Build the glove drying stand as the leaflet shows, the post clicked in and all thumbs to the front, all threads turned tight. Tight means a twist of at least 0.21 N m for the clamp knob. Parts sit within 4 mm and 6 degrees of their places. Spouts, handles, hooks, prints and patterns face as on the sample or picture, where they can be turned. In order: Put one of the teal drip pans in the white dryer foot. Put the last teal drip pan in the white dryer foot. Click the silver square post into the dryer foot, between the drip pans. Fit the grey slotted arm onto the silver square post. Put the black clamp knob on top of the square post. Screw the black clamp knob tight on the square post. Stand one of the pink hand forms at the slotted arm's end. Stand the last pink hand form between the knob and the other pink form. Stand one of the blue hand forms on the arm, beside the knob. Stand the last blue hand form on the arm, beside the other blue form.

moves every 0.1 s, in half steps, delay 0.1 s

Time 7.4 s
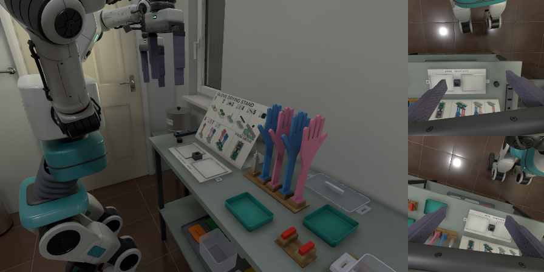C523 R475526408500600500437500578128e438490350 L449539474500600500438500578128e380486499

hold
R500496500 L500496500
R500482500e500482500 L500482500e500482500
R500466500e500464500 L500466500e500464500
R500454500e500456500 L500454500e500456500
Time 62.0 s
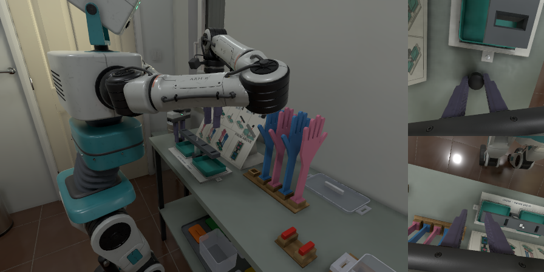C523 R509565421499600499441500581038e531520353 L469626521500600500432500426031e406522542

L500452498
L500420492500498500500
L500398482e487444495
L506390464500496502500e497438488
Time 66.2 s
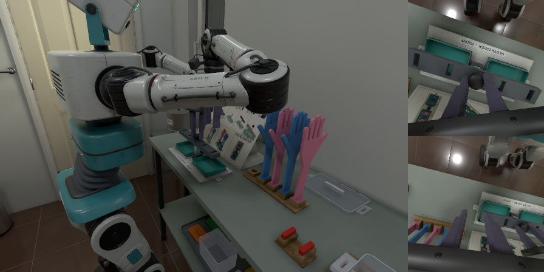C523 R509565421499600499441500581038e531520353 L495597468500600500427500568031e440516517

L500500500500598502500
L500500500500600502500
L500500502500600502500
L500500502500598502500
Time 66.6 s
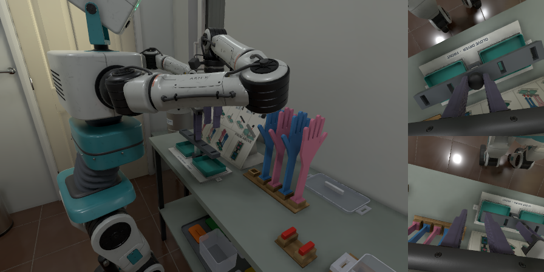C523 R509565421499600499441500581038e531519353 L495597468499600500493500600031e440518517

L500500500500592500510
L500500500500558500500
hold
hold
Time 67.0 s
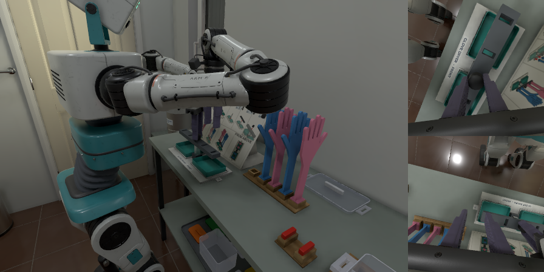C523 R509565421499600499441500581038e531519353 L495597468499600500544500590031e440519517

hold
hold
L500500500500492500500
L500500500500454500500
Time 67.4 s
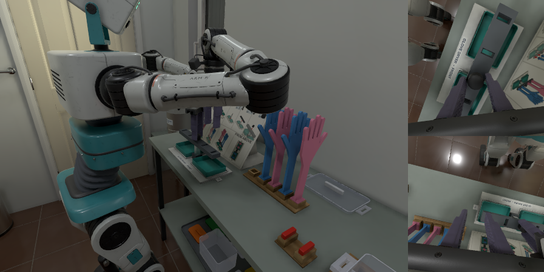C523 R509565421499600499441500581038e531519353 L495597468499600500544500590041e440519517

L500500500502414500500e501488496
L500500500502396500500
L500500500500392500500
L500500500500392500500e499482496
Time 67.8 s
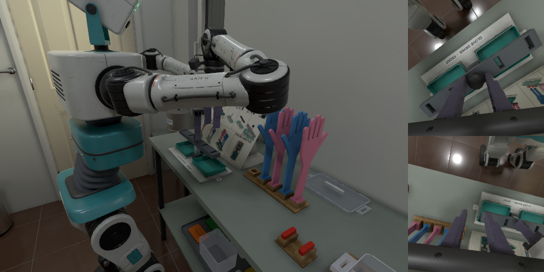C523 R509565421499600499441500581038e531519353 L495597468499600501472499596041e440517516

L500500500500392500500
L500498500500392500500
L500500500500392500500
L500500500502392500500
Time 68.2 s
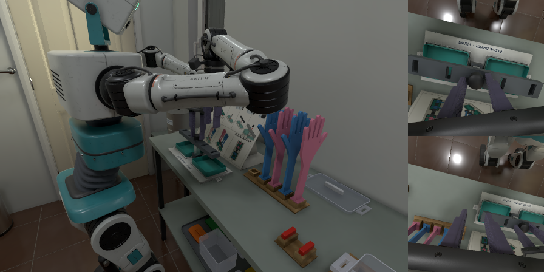C523 R509565421499600499441500581038e531519353 L495597468499600500416499554041e440514516

L500500500502392500500
L500500500502392498500
L500500500500392498500e499480494
L500500500500392500500
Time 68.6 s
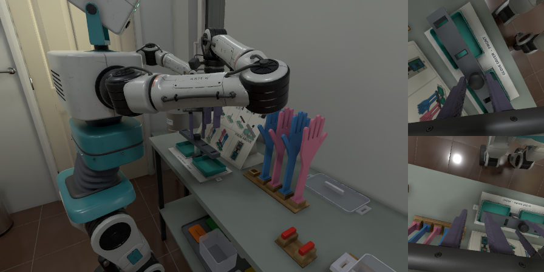C523 R509565421499600499441500581038e531519353 L495597468499600501403500475041e440512515

L500500500500392500500
L500500500500392500500
L500500500500392500500
L500500500502392500500
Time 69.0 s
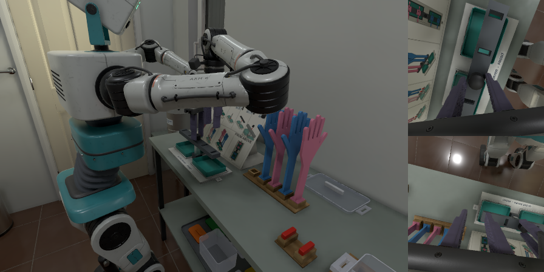C523 R509565421499600499441500581038e531520353 L495598468499600500462500408041e440507513

L500500500502392500500e499472486
L500500500502392500500
L500498500500392500500
L500500500500392500500
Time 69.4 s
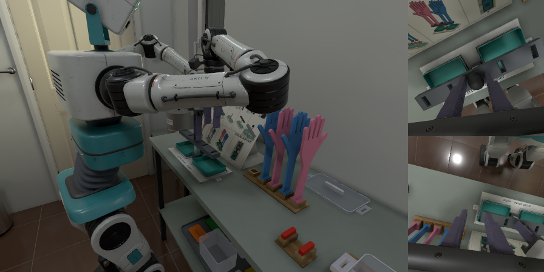C523 R509565421499600499441500581038e531519353 L495597468499600500542501409041e440502510

L500500500502392500500
L500500500502392500500
L500500500502394500500
L500500500502394500500e498470474
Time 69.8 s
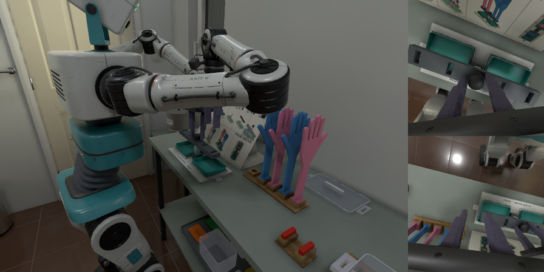C523 R509565421499600499441500581038e531519353 L495598468499600500591501459041e440498507

L500500498500392500500
L500500498500392500500
L500498500502400500500
L500498502502438500500
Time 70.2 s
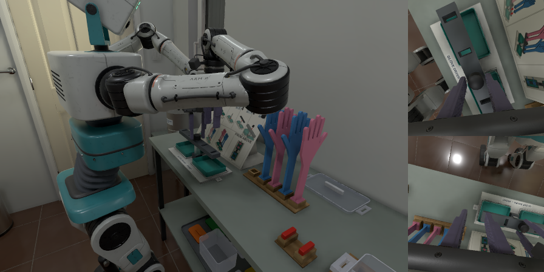C523 R509565421499600499441500581038e531520353 L495598468499600500592501538041e440492501

L500500500500478500500
hold
L500500500500500500460
L500500500500502500460
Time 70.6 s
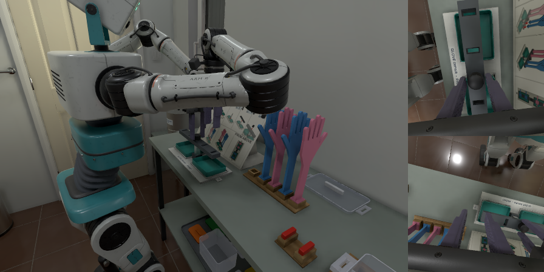C523 R509565421499600499441500581038e531520353 L495597468499600500583501555041e440490499

L500500500500502500460
hold
L500500502500500500468
hold
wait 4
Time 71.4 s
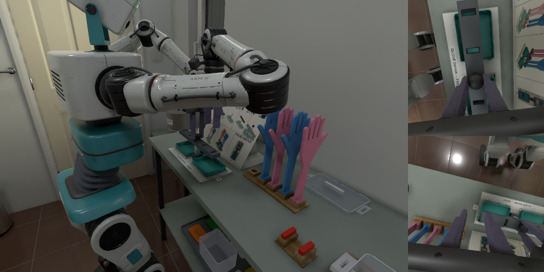C523 R509565421499600499441500581038e531520353 L495597468499600500584501555031e440490499

L500500500500544500500
L500500500500588500500
L500500500498604500500
L500500500498604500500
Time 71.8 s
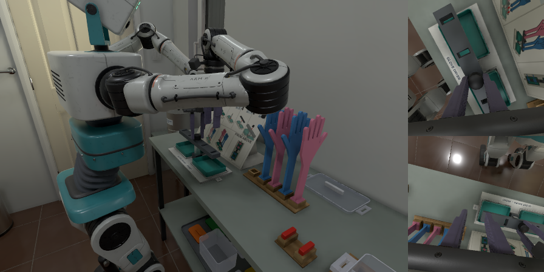C523 R509565421499600499441500581038e531520353 L495597468499600501599501515031e440492501

L500500500498604500500
L500500502498604500500
L500500500498606502500
L500500500500606502500
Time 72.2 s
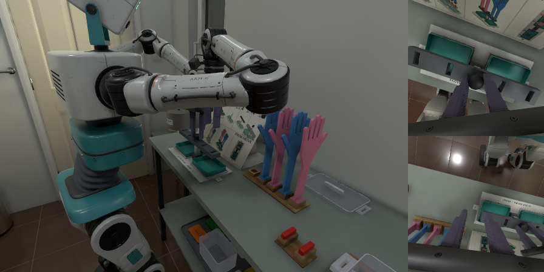C523 R509565421499600499441500581038e531520353 L495597468500600500580501440031e440498507

L500500502500604500500
L500500502498604502500e501518512
L500500500500604502500
L500500500500604500500
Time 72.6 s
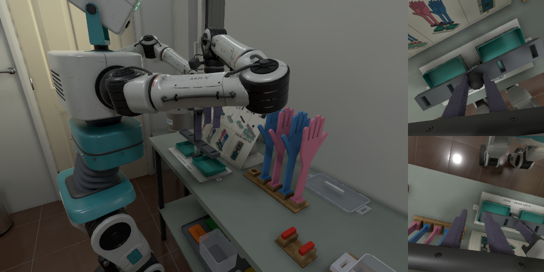C523 R509565421499600499441500581038e531519353 L495597468499600501503501400031e440504511

L500500500498606500500
L500500500500606500500
L500500500498604500500
L500500500498604502500
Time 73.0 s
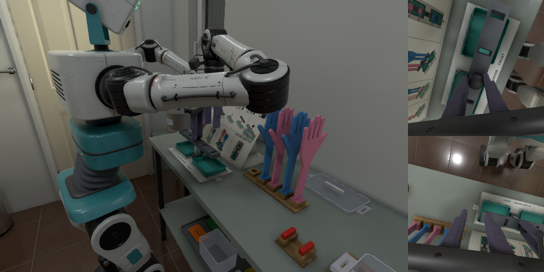C523 R509565421499600499441500581038e531519353 L495598468500600500431500428031e440509514

L500500500500606502500
L500500500498606502500e499510504
L500500500498604502500
L500500500498604502500
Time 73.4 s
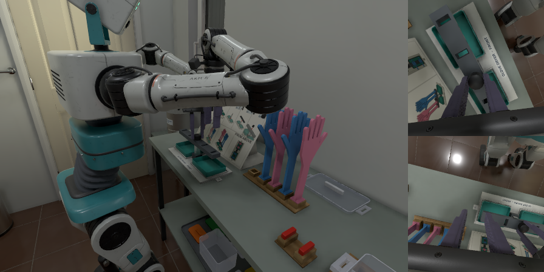C523 R509565421499600499441500581038e531519353 L495598468500600501401500490031e440511515

L500500500498606502500
L500500500500606502500
L500500500500604502500
L500500500500604502500
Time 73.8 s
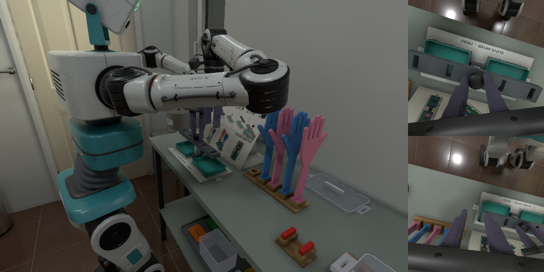C523 R509565421499600499441500581038e531519353 L495598468500600500430500571031e440516517

L500500500500604502500
L500500500500606502500
L498502500500606502500e503504497
L498502500500598502510
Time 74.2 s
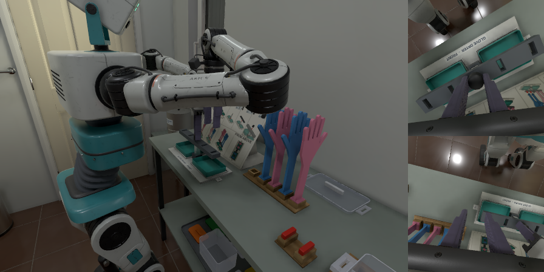C523 R509565421499600499441500581038e531519353 L495598468500600500492500600031e440518517

L500500500502560502500
L500500500502522502500
L498500502500504500500
hold
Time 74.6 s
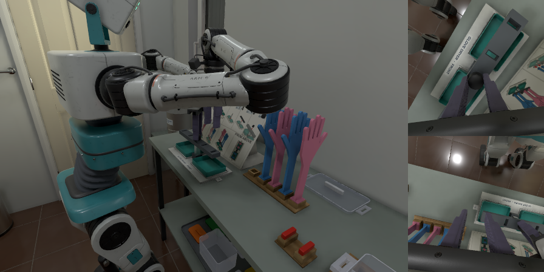C523 R509565421499600499441500580038e531519353 L495598468499600500530500596041e440518517

L500500500
L502500498500492502500
L500500498500454502500
L500500500502414500500
